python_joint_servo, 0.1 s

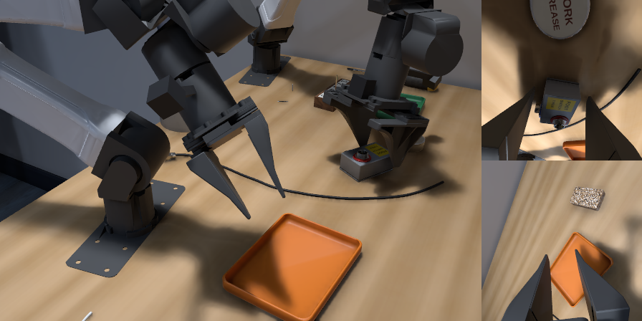R joints 7 -62 151 50 109 -116, 260 -367 133, 64 -24 -73, -72 -51 -47, 36. L joints 49 40 70 66 76 -80, 354 -43 28, -14 -21 -97, 76 -64 3, 70. Camera 374 -735 409, -29 80 -52, 94 34 0
right.servo_j([0.127, -1.075, 2.641, 0.879, 1.898, -2.025])
right.gripper.move(0.036)
left.servo_j([0.863, 0.705, 1.219, 1.148, 1.323, -1.402])
left.gripper.move(0.070)

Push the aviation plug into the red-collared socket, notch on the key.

right.servo_j([0.134, -1.069, 2.638, 0.884, 1.898, -2.004])
left.servo_j([0.862, 0.705, 1.219, 1.148, 1.317, -1.407])
